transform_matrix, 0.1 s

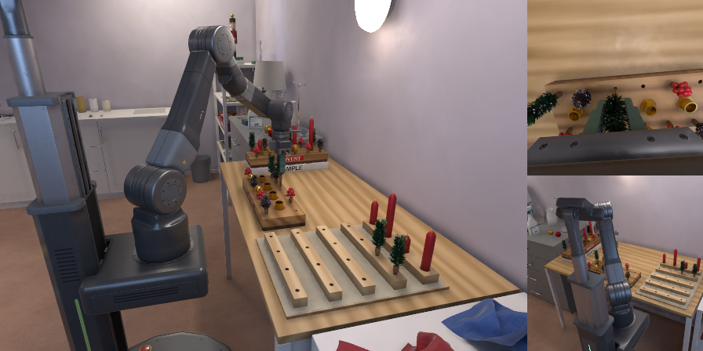R 493 339 136, 0 0 -100, 1 -100 0, 30. Base. Camera 163 -826 550, 20 92 -35, 97 -22 -1
matrix: 1.000 0.005 0.000 0.493 0.005 -1.000 0.003 0.339 0.000 -0.003 -1.000 0.136; gripper: 0.030
base: 0.000 0.000 0.000

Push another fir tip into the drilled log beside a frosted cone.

matrix: 1.000 0.005 -0.002 0.493 0.005 -1.000 0.003 0.339 -0.002 -0.003 -1.000 0.128; gripper: 0.028
